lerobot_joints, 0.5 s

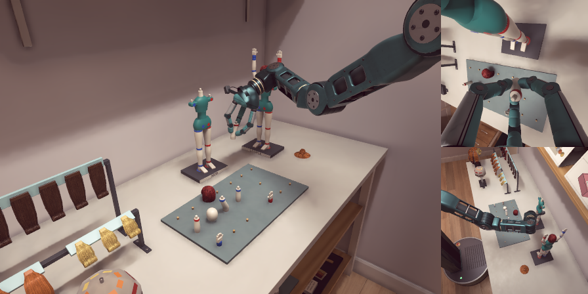R joints 26 47 53 66 -96 101, 628 -86 179, 16 40 -91, -39 -82 -42, 12, tips 0 -12 152, 13 8 152, -13 8 151. Torso joints 677. Base. Camera -10 674 596, 61 -66 -44, -74 -67 -2
{"j1.pos": 25.8, "j2.pos": 47.2, "j3.pos": 53.2, "j4.pos": 65.7, "j5.pos": -95.9, "j6.pos": 100.5, "grip.pos": 8, "thumb_x.pos": 0.0, "thumb_y.pos": -12.4, "thumb_z.pos": 151.6, "index_x.pos": 13.5, "index_y.pos": 7.8, "index_z.pos": 151.6, "middle_x.pos": -13.1, "middle_y.pos": 7.5, "middle_z.pos": 151.4, "t1.pos": 676.7, "forward.pos": 0.0, "left.pos": 0.0, "turn_left.pos": 0.0}

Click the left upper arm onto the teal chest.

{"j1.pos": 23.0, "j2.pos": 64.8, "j3.pos": 42.4, "j4.pos": 64.5, "j5.pos": -95.7, "j6.pos": 109.3, "grip.pos": 0, "thumb_x.pos": 0.0, "thumb_y.pos": 7.4, "thumb_z.pos": 140.6, "index_x.pos": -11.5, "index_y.pos": -6.2, "index_z.pos": 134.6, "middle_x.pos": 10.9, "middle_y.pos": -6.5, "middle_z.pos": 135.4, "t1.pos": 676.8, "forward.pos": 0.0, "left.pos": 0.0, "turn_left.pos": 0.0}
